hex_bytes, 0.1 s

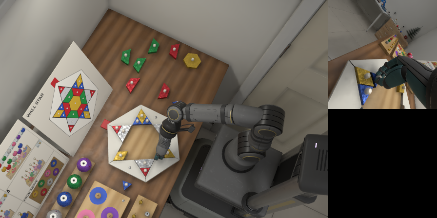R 137 1419 363, -9 100 0, -38 -4 -92, 4, tips 13 30 104, 20 46 105, 6 47 106. Base. Camera 1461, 10 93 36, 99 -11 0

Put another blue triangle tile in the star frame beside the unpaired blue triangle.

8127FC80C800800800FFF800800800800800800800800800800800800
